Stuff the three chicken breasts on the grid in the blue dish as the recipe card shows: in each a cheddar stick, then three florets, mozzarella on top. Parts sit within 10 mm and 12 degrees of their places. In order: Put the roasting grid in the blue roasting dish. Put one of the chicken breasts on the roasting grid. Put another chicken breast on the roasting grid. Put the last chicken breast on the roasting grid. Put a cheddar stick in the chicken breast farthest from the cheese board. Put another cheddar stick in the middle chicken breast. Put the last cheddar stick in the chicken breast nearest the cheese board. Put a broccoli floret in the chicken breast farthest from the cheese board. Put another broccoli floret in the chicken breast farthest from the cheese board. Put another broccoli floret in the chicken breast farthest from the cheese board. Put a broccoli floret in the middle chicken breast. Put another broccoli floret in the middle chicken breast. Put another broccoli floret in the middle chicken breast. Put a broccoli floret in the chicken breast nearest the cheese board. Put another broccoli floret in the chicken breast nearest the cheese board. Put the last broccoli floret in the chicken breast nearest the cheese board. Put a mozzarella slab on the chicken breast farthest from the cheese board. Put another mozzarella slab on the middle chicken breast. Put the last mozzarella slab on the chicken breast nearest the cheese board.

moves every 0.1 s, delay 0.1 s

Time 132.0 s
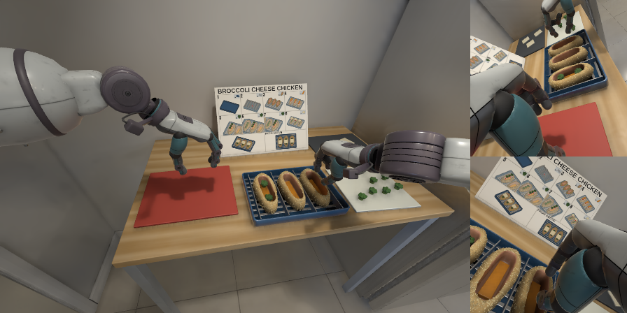C539 R575597350496598520485480597013t522534653i523582655m508554593e673530249 L478582346500600500409500458067t522486653i530399655m506398655e360520274

R556503494491500498500e505562456
R556506494491501498500e500548464
R552509495491501498500
R546511496492501498500
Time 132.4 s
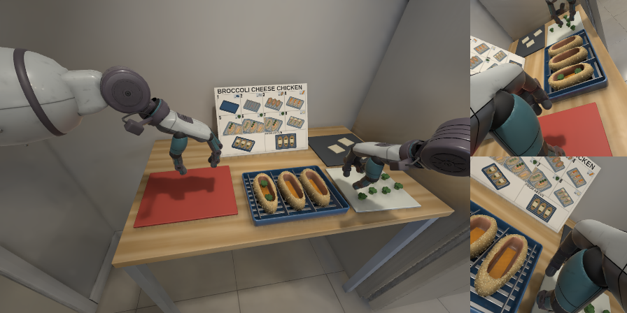C539 R598599347497600508485492599013t522534653i523582655m508554593e676557229 L478582346500600500409500458067t522486653i530399655m506398655e360520274

R535512497494500498500
R524511498496500498500
R513507499
hold
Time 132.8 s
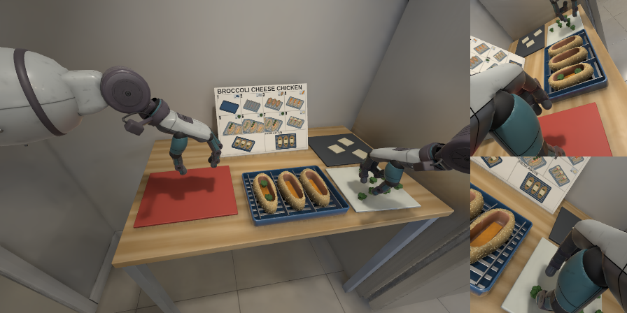C539 R611604345499600500485499599013t522534653i523582655m508554593e675565222 L478582346500600500409500458067t522486653i530399655m506398655e360520274

R500500500499501499500
hold
hold
R501509502t500498500i500502500
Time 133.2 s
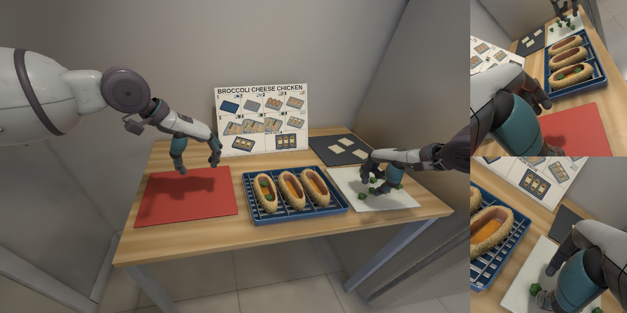C539 R612604345500600499486500599013t522534653i523582655m508554593e675565222 L478582346500600500409500458067t522486653i530399655m506398655e360520274

R501517504t500495500i500505500
R501524504t500494500i499506500
R500526503501499499500
R500522501
